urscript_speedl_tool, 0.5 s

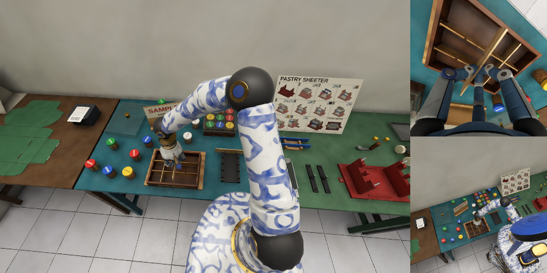R -139 703 361, 0 100 -1, -100 0 5, 0, tips 0 -10 146, 5 3 145, -5 3 146. Base. Camera 794, 0 81 58, 100 0 0

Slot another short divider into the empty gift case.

speedl(in_tool([0.001, 0.010, 0.006, 0.00, -0.01, 0.03]), a=5)
rq_move(208)
set_thumb([0.000, 0.000, 0.000])
set_index([0.000, 0.000, 0.000])
set_middle([0.000, 0.000, 0.000])
set_base([0.000, 0.000, 0.000])
